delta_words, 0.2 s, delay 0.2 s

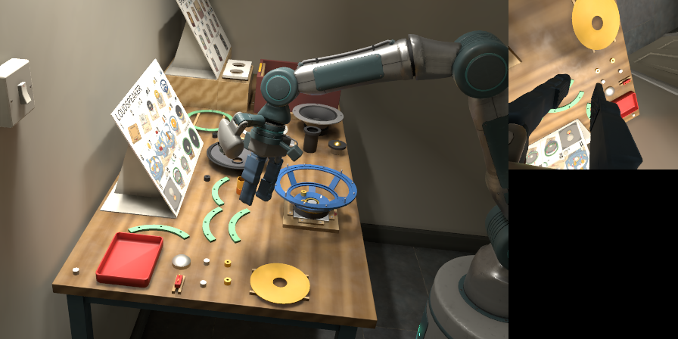R 35 609 970, -20 96 -20, -69 -28 -67, 38. Base. Camera 762, 4 49 87, 100 -8 0

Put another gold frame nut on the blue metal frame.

R left 34 down 75 near 38 ccw 4 B500500500
